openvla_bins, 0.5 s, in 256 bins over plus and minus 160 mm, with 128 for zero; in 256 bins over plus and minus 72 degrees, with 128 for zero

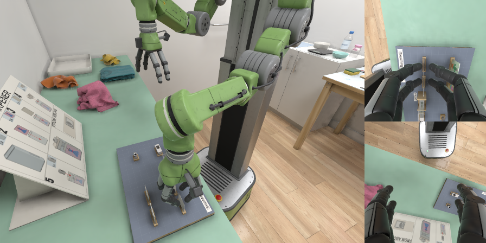R -119 -192 718, -1 81 59, 69 43 -58, 126, tips 18 -74 147, 18 74 147, -18 74 147, -18 -74 147. L -7 191 477, -1 81 59, -92 22 -32, 12, tips 18 14 146, 18 -14 147, -18 -14 146, -18 14 146. Base. Camera 512, 1 -81 -59

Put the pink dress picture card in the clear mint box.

128 128 128 128 128 128 255 128 128 128 128 128 128 128 128 128 128 128 128 131 139 134 128 128 128 24 128 128 128 128 128 128 128 128 128 128 128 128 128 128 128
